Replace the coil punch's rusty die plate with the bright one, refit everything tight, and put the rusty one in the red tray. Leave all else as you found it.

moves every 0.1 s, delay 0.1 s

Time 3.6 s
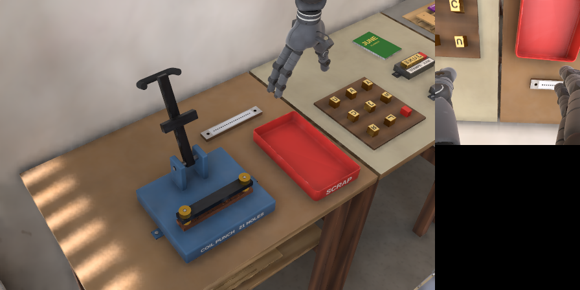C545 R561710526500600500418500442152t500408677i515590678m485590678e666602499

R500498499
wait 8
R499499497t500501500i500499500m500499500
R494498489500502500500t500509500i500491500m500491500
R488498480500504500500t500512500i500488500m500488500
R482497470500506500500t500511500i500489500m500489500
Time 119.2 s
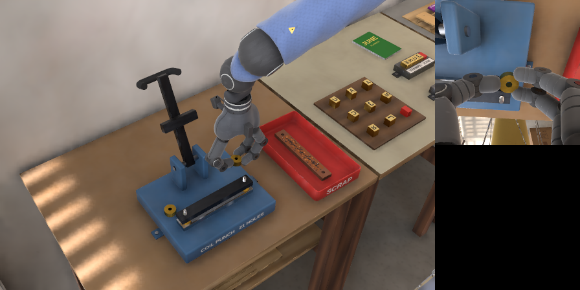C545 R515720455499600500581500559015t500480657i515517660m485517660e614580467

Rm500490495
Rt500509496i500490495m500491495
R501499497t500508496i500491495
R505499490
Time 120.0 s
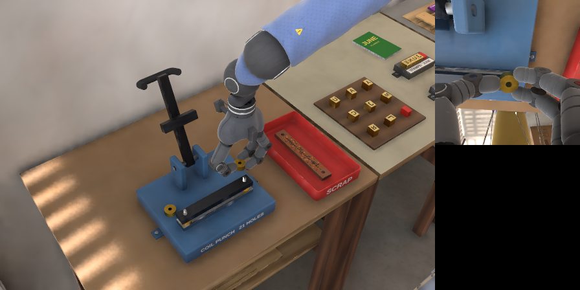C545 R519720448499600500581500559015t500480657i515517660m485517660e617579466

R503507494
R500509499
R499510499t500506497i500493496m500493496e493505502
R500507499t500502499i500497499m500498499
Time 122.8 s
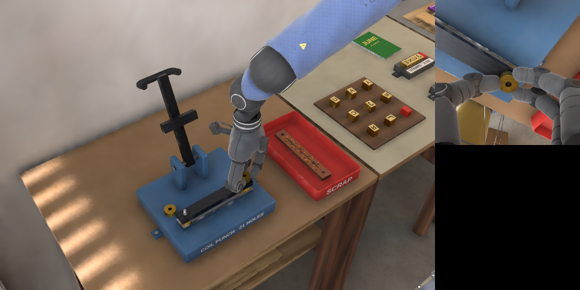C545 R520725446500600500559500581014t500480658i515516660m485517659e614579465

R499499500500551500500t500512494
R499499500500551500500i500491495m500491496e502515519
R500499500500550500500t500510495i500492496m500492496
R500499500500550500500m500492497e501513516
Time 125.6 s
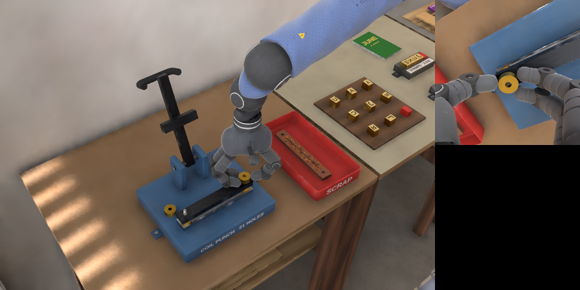C545 R521725446500600500404500471027t500474658i515524660m485523659e615605492

R499498499500452501500t500501500
R500498500500452500500e501489492
R499499499500451500500
R499499499500450501500e500489491
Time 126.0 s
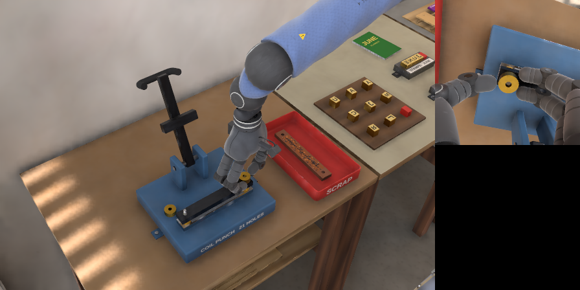C545 R520725446500600500439500420028t500474658i515525660m485524660e615601489

R499499498500450501500
R500498499500450501500e501489490
R500499499500450500500
R499498499500450500500e499488489
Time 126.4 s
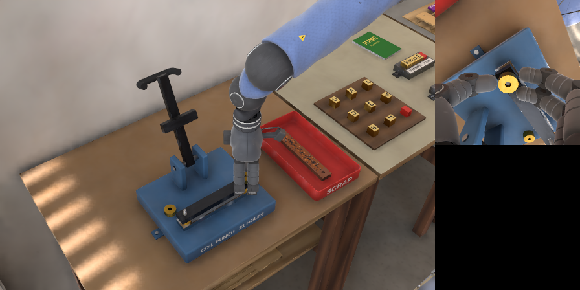C545 R520725446500600500519500402028t500474658i515525660m485524660e615595483

R499498498500450501500
R500499498500450501500e500488488
R500499498500450501500
R499499499500450501500
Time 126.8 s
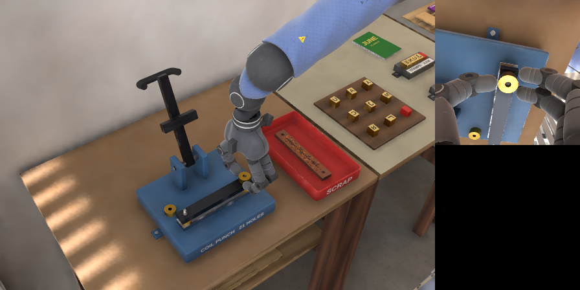C545 R520725446500600500581500441028t500474658i515525660m485524660e615589478

R499498499500450501500e498488487
R500499499500451500500
R500498498501450500500
R500499498500450501500e499489486
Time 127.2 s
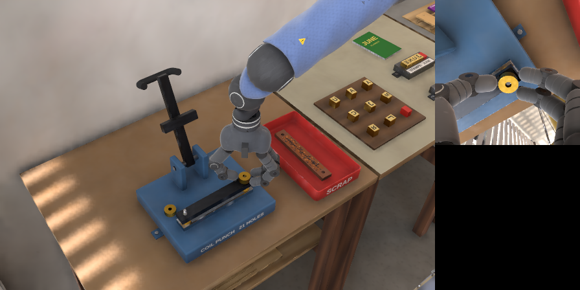C545 R520725446500600500600500502028t500474658i515525660m485524660e615585473

R500499498500450501500
R500498499500450501500
R500498499500450500500e497490485
R500499499500450500500
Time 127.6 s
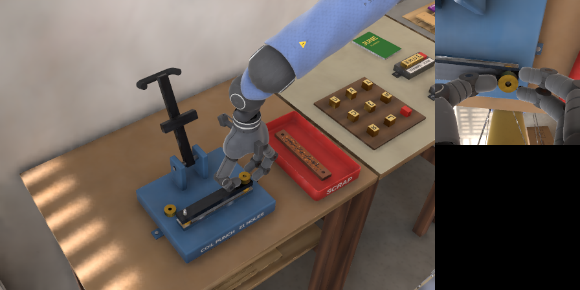C545 R520725446500600500565500576028t500474658i515525660m485524660e614578465

R500499498500450501500e497489484
R500498498500450501500
R501498499500450500500t500501500i500499500
R501499499500450500500t500505500i500495500m500495500e496491483
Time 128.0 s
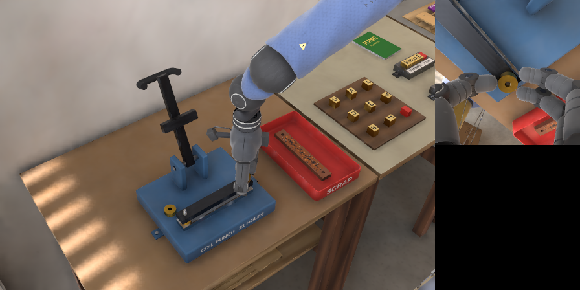C545 R520725446500600500496500600028t500474658i515525660m485524660e613573457

R500499499500450501500
R500499499500463501500i500495500
R500499499500500500500t500498500i500495500m500495500
R499500500500534499500t500503497i500497498m500497498e500508513
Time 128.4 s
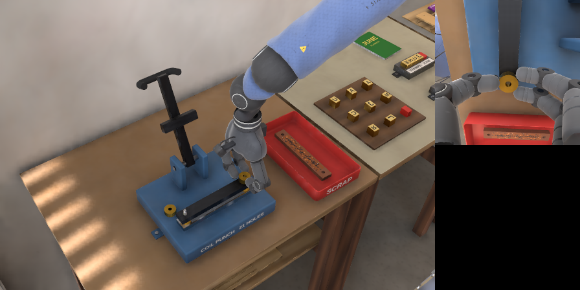C545 R521725446500600500442500581020t500478659i515520660m485520660e612571453

R499500500500548499500t500511493i500492495m500491495
R499499498500550500500t500519489i500488492m500487492
R499498498500551500500i500488493e503512519
R499498499500551500500t500519490i500485493m500485493
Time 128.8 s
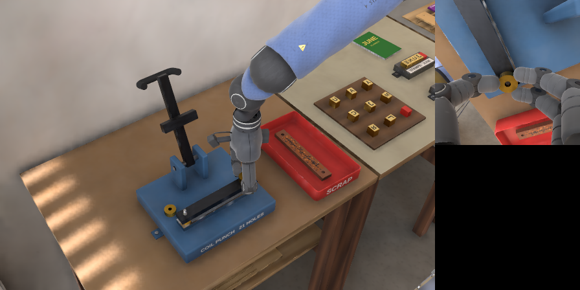C545 R520725446500600500507500600016t500479657i515518659m485517658e613575460

R499498499500550499500t500519490
R499499499500550499500e501513519
R499499500500550500500t500517491i500486493m500486493
R499499500500550500500t500516491i500487493m500487493e503514519
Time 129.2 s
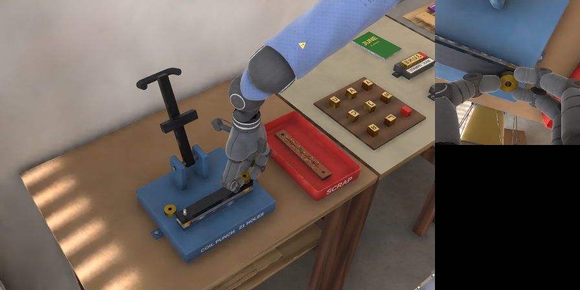C545 R520725446500600501573499568015t500480658i515518660m485517659e614580467

R500499500499551500500t500514493i500488494m500488494
R500499500500551500500t500513493i500489494m500489494e502515518
R500499500500550500500t500512494i500489495
R500499500500550500500i500490495m500490495e502514516
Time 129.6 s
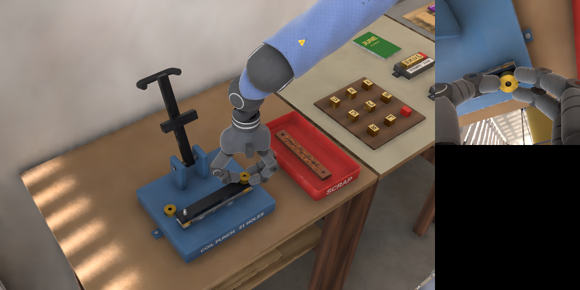C545 R520725446501600500600499500016t500480658i515518660m485517659e614586474

R500499500500550500500
R500500500500550500500e501514515
R500500499500550500500
R501500499501550500500t500511495i500490495
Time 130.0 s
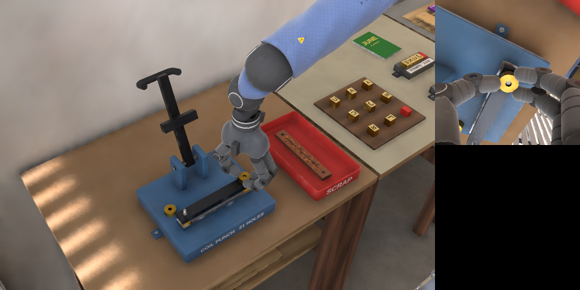C545 R520725446500600500573499432016t500480658i515518660m485517660e615592480

R501500499501550500500e501514513
R501500499501550500500
R501500499501550500500e500513512
R501500499500550500500
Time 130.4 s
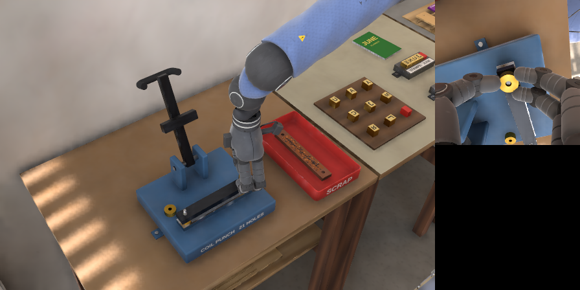C545 R520725446500600500507500400016t500480658i515518660m485517659e615597485

R501500498500550499500e499513510
R501500498500550499500
R500500498501549499500e497512508
R500500498501548499500
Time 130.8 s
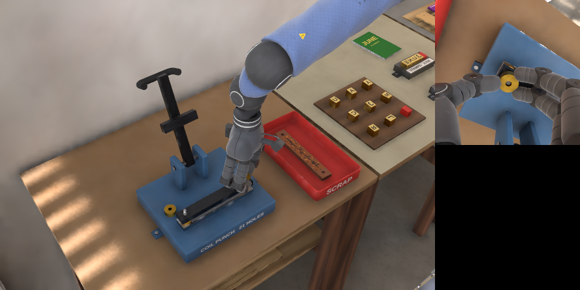C545 R520725446500600499438499422016t500480658i515518660m485517659e616603490

R500500498501548499500e497511508
R500500498500548499500
R500500498500548499500t500507497i500494497m500493497e497512507
R500500498501548499500t500502499i500498499m500498499
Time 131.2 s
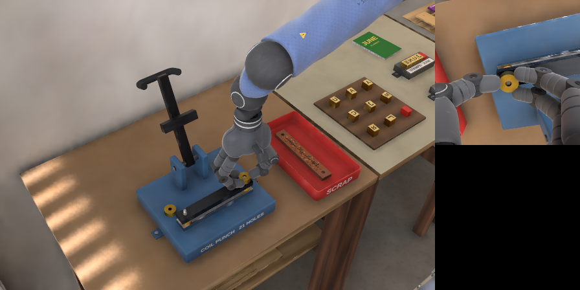C545 R520725446499600499402499482016t500479658i515518660m485517659e615607493

R500500498501547499500t500499500i500501500m500501500e496511506
R499500498500534499500t500497500i500502500m500502500
R499500499500515499500t500496500i500504500m500504500
Rt500496500i500506500m500506500
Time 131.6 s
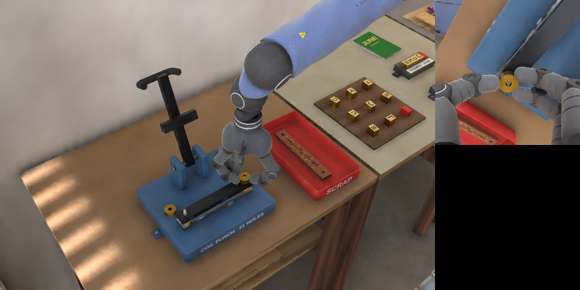C545 R520725446500600500407500538019t500477658i515519660m485519659e614611495

R500499498t500496500
Rt500499500
hold
R500499499500494500500
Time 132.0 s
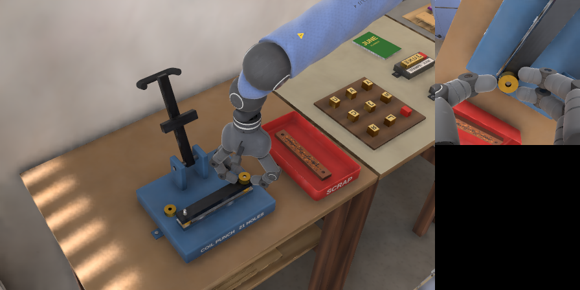C545 R520725446500600500408500538028t500473658i515524660m485524660e614610495

R500499499500476500500e502496498
R500499499500460501500
R500498499500453501500e503490494
R500498499500452500500
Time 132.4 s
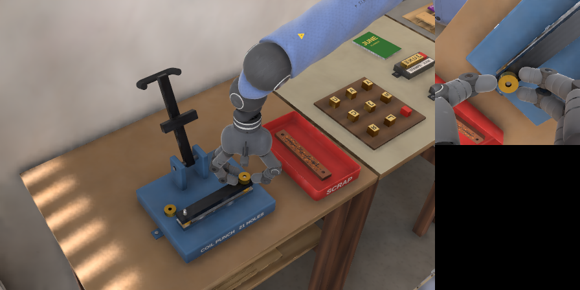C545 R521725446500600500400500498028t500474658i515525660m485524660e615607493

R499499499500452500500e500489492
R499499500500452500500
R499498499500452501500e502490493
R500499499500452501500
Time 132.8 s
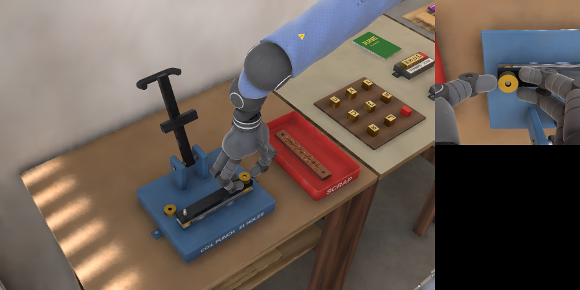C545 R520725446500600500426500433028t500474658i515525660m485524660e615602489

R500499499500452500500e500489492
R499499499500452500500
R499498498500451500500e500489491
R500499499500450501500
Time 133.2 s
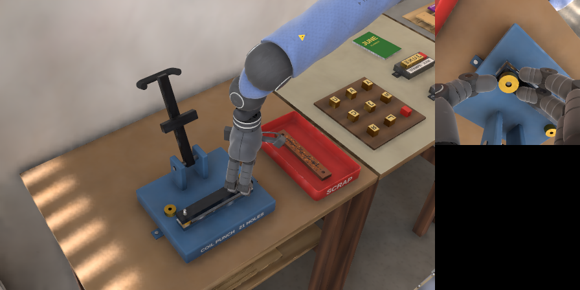C545 R520725446500600500489500401028t500474658i515525660m485524660e615597485

R500499499500450501500e500488489
R499499499500450501500
R499498498500450500500
R500499498500450500500e499488488
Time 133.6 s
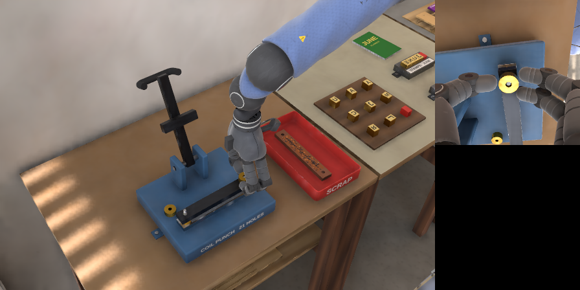C545 R520725446500600500559500419028t500474658i515525660m485524660e615592481

R499498498500450501500
R499498499500450501500
R499498499500450501500e499488487
R500499499500450501500
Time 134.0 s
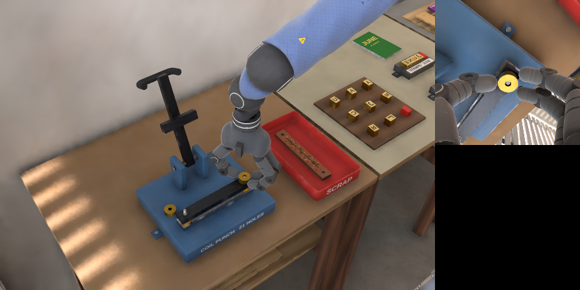C545 R520725446500600500598500481028t500474658i515525660m485524660e615586475

R500499498500450501500
R500499498500450500500e498489485
R500499498500450500500
R500498498500450501500
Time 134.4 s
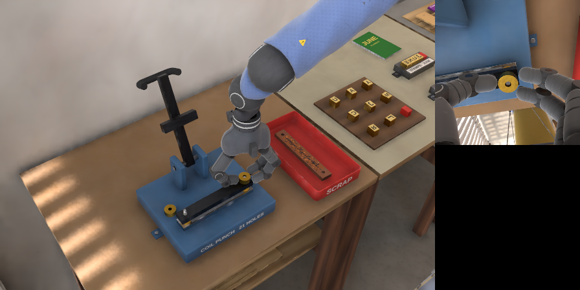C545 R520725446500600500585500553028t500474658i515525660m485524660e614581468

R500498499500450501500e498488485
R500498499500450501500
R500499498500450500500
R500499499500450500500e496490483
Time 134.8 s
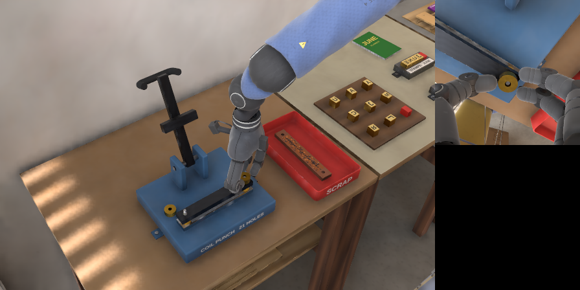C545 R520725446500600500526500597028t500474658i515525660m485524660e613576461

R501499500500450501500t500506500i500496500m500496500
R501498499500450501500i500495500
R501499499500450501500t500502500i500495500m500496500e495491482
R500499499500476500500t500499500i500495500m500496501
